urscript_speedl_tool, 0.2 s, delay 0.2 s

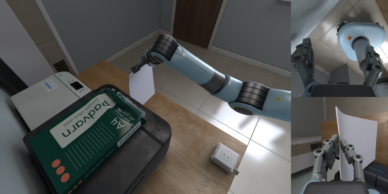R -7 388 553, -24 67 70, 56 68 -46, 3. L 329 712 -422, 0 100 0, -6 0 100, 104. Camera 1471, -3 76 65, 100 4 0

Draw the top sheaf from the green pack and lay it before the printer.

speedl(in_tool([0.018, 0.174, -0.028, 0.10, -0.07, 0.01]), a=5) # right
rq_move(254) # right
speedl(in_tool([0.000, 0.000, 0.000, 0.00, 0.00, 0.00]), a=5) # left
rq_move(0) # left
